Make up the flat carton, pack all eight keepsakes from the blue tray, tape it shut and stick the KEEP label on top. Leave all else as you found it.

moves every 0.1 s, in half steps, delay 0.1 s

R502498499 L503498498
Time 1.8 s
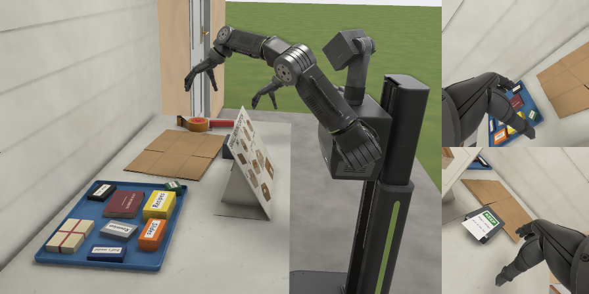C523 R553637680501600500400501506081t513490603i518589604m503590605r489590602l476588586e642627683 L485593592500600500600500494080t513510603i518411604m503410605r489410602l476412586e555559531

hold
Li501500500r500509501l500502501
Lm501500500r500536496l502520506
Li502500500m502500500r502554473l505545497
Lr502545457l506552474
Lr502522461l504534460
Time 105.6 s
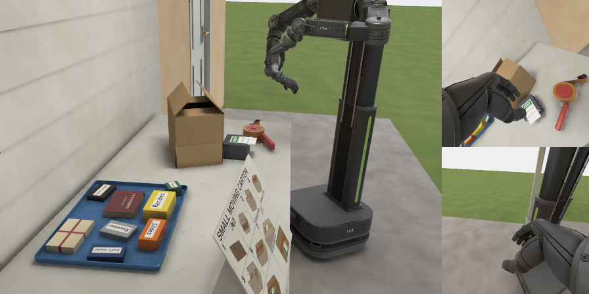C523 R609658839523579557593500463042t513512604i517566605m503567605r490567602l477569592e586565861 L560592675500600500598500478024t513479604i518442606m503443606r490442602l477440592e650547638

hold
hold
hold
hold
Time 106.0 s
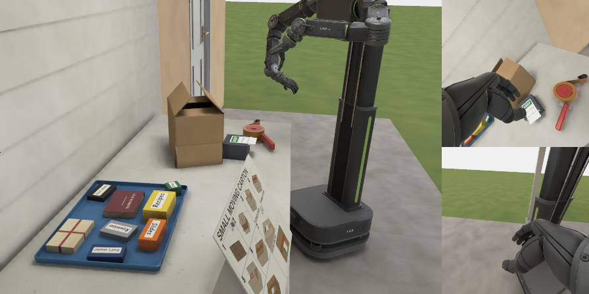C523 R609658839523579557593500463042t513512604i517566605m503567605r490567602l477569592e586565861 L561592676500600499598500478024t513479604i518442606m503443606r490442602l477440592e650547637

hold
R502500499
R503508500e500508500 L503508500e498508501
R504522502e500524500 L504520502e498524501
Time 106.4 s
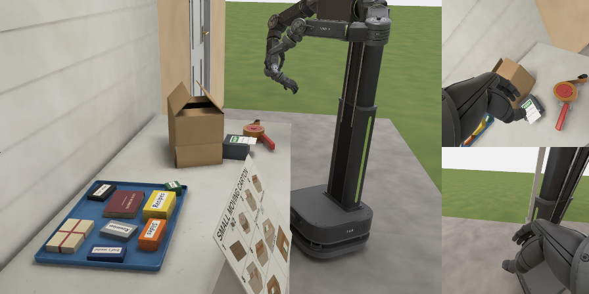C523 R609658839523579557593500463042t513512604i517566605m503567605r490567602l477569592e586565861 L560592676500600500598500478024t513479604i518442606m503443606r490442602l477440592e650547637

R503540500e499542498 L504540502e498542501
R500556500e499556496 L503556500e498554501
R500564500e498562494 L502564499e498558501
R500562500e499562496 L502562499e498558501
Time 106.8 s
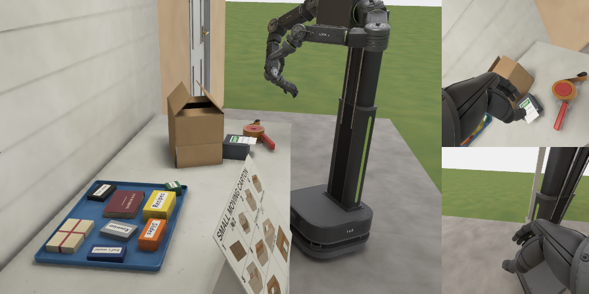C523 R609667839523579557593500463042t513512604i517566605m503567605r490567602l477569592e586573860 L560601676500600500598500478024t513479604i518442606m503443606r490442602l477440592e650555638

R503558500e499558498 L502558499e498558501
R503554500e500556500 L503554500e498556501
R503554500e500556500 L503554500e498556501
R503554500e500556500 L503552500e498556501
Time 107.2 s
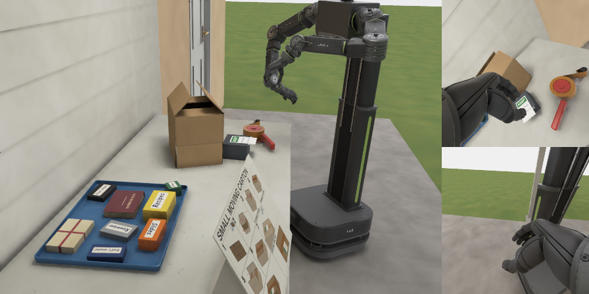C523 R609676839523579557593500463042t513512604i517566605m503567605r490567602l477569592e586582860 L560610676500600500598500478024t513479604i518442606m503443606r490442602l477440592e650564638

R502548499e500552503 L503546500e497554500
R502534499e499540506 L503532500e497542500
hold
L503506500
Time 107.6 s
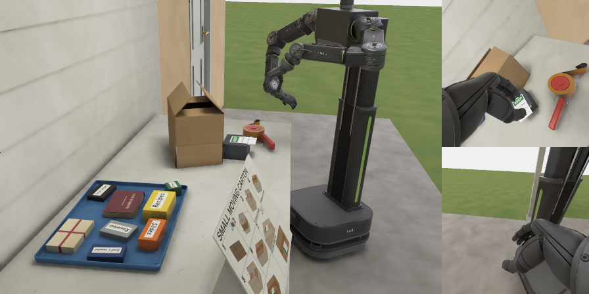C523 R609683839523579557593500463042t513512604i517566605m503567605r490567602l477569592e586589861 L560617676500600499598500478024t513479604i518442606m503443606r490442602l477440592e650572637

hold
hold
R493492490495500504500t500495500i500505500m500505500r500505500l500505500 L502506499503498500500t500505500i500496500m500495500r500496500l500495500
R481482474487502507500t500493500i500507500m500507500r500507500l500507500 L502514496507496500500t500509500i500491500m500491500r500491500l500491500
